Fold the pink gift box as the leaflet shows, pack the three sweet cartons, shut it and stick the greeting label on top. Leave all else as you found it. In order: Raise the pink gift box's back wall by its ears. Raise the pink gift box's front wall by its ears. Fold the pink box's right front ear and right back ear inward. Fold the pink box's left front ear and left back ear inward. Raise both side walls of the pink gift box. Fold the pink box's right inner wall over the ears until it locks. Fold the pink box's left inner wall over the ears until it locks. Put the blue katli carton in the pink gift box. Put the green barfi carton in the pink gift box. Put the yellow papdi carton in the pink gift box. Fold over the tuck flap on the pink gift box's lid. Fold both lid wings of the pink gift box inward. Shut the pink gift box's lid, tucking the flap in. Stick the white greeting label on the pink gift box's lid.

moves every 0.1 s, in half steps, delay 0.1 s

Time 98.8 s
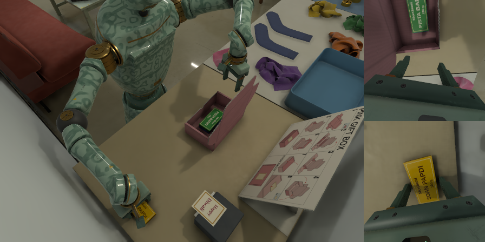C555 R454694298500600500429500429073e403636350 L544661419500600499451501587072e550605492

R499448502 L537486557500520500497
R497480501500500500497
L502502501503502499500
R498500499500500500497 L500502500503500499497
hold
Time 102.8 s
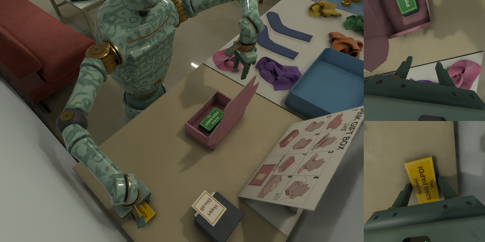C555 R454695298500600500429500429064e403636350 L552658431500600500464500593060e553603504

R499498502500500500497
R500500500
R500500500500500500497
hold
R499498502500500500497
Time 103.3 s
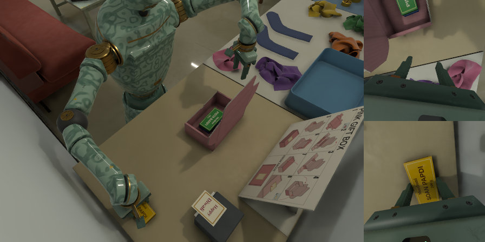C555 R454695298500600500429500429058e404636350 L552658431500600500464500593060e553603504

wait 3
R500476500
R500442500
R499440502
R498466504
hold
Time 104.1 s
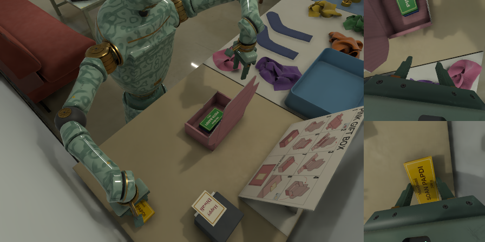C555 R454686298500600500429500430058e403633350 L552658431500600500464500593060e553603504

hold
R500490500
R498448499
R499410502
R520412532500484500500
